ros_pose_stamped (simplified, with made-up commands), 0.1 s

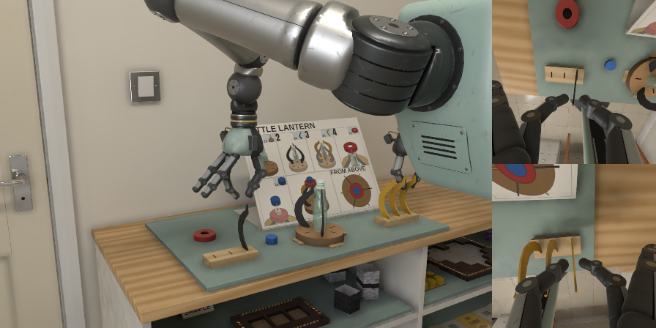R 503 -306 118, -3 -4 -100, 0 -100 4, 15, tips 0 -18 145, 23 101 131, 0 15 147, -23 101 131. L 505 217 170, -2 5 -100, -1 -100 -5, 15, tips 0 17 145, 23 -103 129, 0 -16 147, -23 -101 131. Base. Camera -399 685 458, 86 -46 -22, -47 -88 -1
right_pose: {position: {x: 0.5033, y: -0.3059, z: 0.1183}, orientation: {x: 1.000, y: -0.002, z: -0.015, w: 0.020}}
right_gripper: {position: 0.0153}
right_thumb: {thumb_x: 0.0000, thumb_y: -0.0177, thumb_z: 0.1447}
right_index: {index_x: 0.0230, index_y: 0.1009, index_z: 0.1307}
right_middle: {middle_x: 0.0000, middle_y: 0.0153, middle_z: 0.1467}
right_ring: {ring_x: -0.0230, ring_y: 0.1009, ring_z: 0.1307}
left_pose: {position: {x: 0.5055, y: 0.2170, z: 0.1705}, orientation: {x: -1.000, y: 0.005, z: 0.011, w: 0.025}}
left_gripper: {position: 0.0155}
left_thumb: {thumb_x: 0.0000, thumb_y: 0.0172, thumb_z: 0.1447}
left_index: {index_x: 0.0230, index_y: -0.1029, index_z: 0.1289}
left_middle: {middle_x: 0.0000, middle_y: -0.0159, middle_z: 0.1468}
left_ring: {ring_x: -0.0230, ring_y: -0.1007, ring_z: 0.1309}
base: {forward: 0.0000, left: 0.0000, turn_left: 0.000}

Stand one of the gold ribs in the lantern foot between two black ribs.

right_pose: {position: {x: 0.5033, y: -0.3056, z: 0.1184}, orientation: {x: 1.000, y: -0.002, z: -0.015, w: 0.020}}
right_gripper: {position: 0.0148}
right_thumb: {thumb_x: 0.0000, thumb_y: -0.0176, thumb_z: 0.1448}
right_index: {index_x: 0.0230, index_y: 0.1029, index_z: 0.1289}
right_middle: {middle_x: 0.0000, middle_y: 0.0151, middle_z: 0.1463}
right_ring: {ring_x: -0.0230, ring_y: 0.1029, ring_z: 0.1289}
left_pose: {position: {x: 0.5051, y: 0.2176, z: 0.1658}, orientation: {x: -1.000, y: 0.003, z: 0.011, w: 0.021}}
left_gripper: {position: 0.0150}
left_thumb: {thumb_x: 0.0000, thumb_y: 0.0168, thumb_z: 0.1447}
left_index: {index_x: 0.0230, index_y: -0.1031, index_z: 0.1290}
left_middle: {middle_x: 0.0000, middle_y: -0.0163, middle_z: 0.1468}
left_ring: {ring_x: -0.0230, ring_y: -0.1029, ring_z: 0.1288}
base: {forward: 0.0000, left: -0.0001, turn_left: 0.000}
